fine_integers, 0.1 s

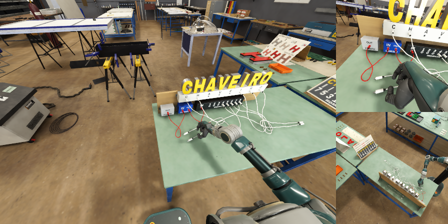R 480 -276 73, 14 45 -88, 96 -27 1, 11, tips 17 29 107, 18 65 108, 6 43 74, -10 40 66, -21 39 59. Base. Head -11 46. Camera 131 -21 666, 68 -14 -72, -20 -98 0
47962,-27640,7349,-22240,-16932,-5711,1052,1732,2865,10655,1771,6502,10767,604,4334,7411,-995,4046,6584,-2144,3930,5937,0,0,0,-2001,7989

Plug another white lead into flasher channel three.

48384,-28082,6999,-20530,-18176,-5671,1077,1733,2844,10665,1766,6518,10811,633,4349,7458,-1001,4046,6591,-2121,3932,5945,3,-13,0,-1988,7992
